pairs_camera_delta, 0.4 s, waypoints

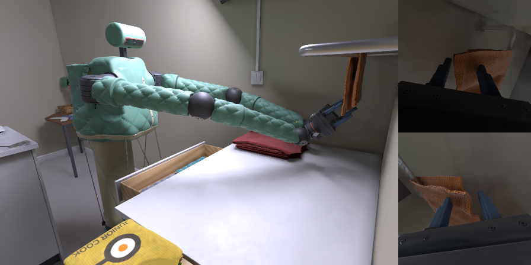R 610 -91 932, 64 -53 -56, 59 80 -9, 51. L 728 -137 1071, 64 -53 -56, -59 -80 9, 51. Base. Camera 1285, -4 -96 -29

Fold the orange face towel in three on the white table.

R: position x=+1 y=+0 z=+0 rotation rx=+0.0 ry=+0.0 rz=+0.1 grip=-7 | L: position x=+0 y=-1 z=+0 grip=-7 | base forward=+0 left=+0 turn_left=+0.0
